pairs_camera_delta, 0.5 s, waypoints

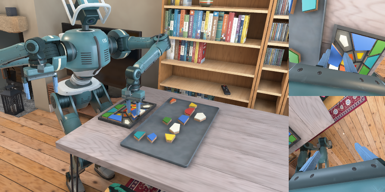R -447 -14 1062, -2 92 39, -74 25 -63, 110. L -57 81 1251, -1 92 38, -89 -19 42, 41. Base. Camera 621, 2 -92 -39

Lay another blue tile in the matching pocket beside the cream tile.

R: position x=+0 y=+0 z=+0 | L: position x=-5 y=+1 z=+5 rotation rx=+0.1 ry=+0.0 rz=+0.2 grip=-8 | base forward=+0 left=+0 turn_left=+0.0
